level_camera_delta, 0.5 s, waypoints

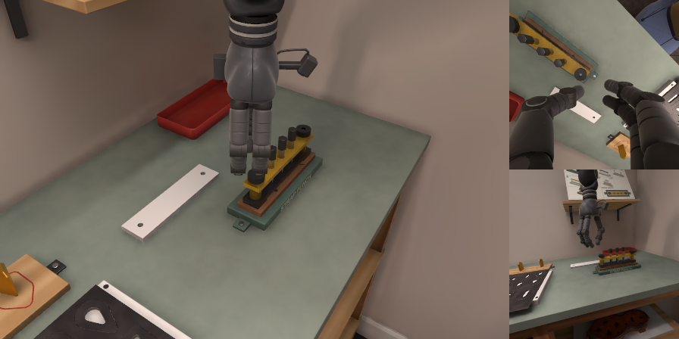R 6 383 521, 0 100 -1, 1 -1 -100, 33, tips 0 -28 176, 15 27 178, -15 27 178. Base. Camera 1403, 2 62 78, 100 -4 0

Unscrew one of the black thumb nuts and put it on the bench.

R525496529500491500501t500500500i500500500m500500500
